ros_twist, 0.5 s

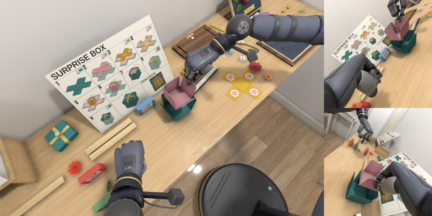R 594 -170 160, 12 34 -93, 43 83 36, 0, tips 15 43 124, 16 54 125, 6 45 63, -10 43 56, -22 42 51. L 582 133 153, 14 -15 -98, -69 69 -20, 0, tips 21 -45 81, 17 -48 125, 6 -43 75, -10 -40 66, -23 -39 60. Base. Camera 462 134 653, 29 -30 -91, -80 -59 -6

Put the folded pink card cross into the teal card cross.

right_twist: {linear: {x: -0.005, y: 0.002, z: -0.041}, angular: {x: -0.04, y: 0.01, z: -0.06}}
right_gripper: {position: 0.000}
right_thumb: {thumb_x: 0.000, thumb_y: 0.000, thumb_z: 0.000}
right_index: {index_x: 0.000, index_y: 0.000, index_z: 0.000}
right_middle: {middle_x: 0.000, middle_y: 0.000, middle_z: 0.000}
right_ring: {ring_x: 0.000, ring_y: 0.000, ring_z: 0.000}
right_little: {little_x: 0.000, little_y: 0.000, little_z: 0.000}
left_twist: {linear: {x: 0.001, y: 0.000, z: 0.000}, angular: {x: 0.00, y: 0.00, z: 0.00}}
left_gripper: {position: 0.000}
left_thumb: {thumb_x: 0.000, thumb_y: 0.000, thumb_z: 0.000}
left_index: {index_x: 0.000, index_y: 0.000, index_z: 0.000}
left_middle: {middle_x: 0.000, middle_y: 0.000, middle_z: 0.000}
left_ring: {ring_x: 0.000, ring_y: 0.000, ring_z: 0.000}
left_little: {little_x: 0.000, little_y: 0.000, little_z: 0.000}
cmd_vel: {linear: {x: 0.000, y: 0.000}, angular: {z: 0.000}}
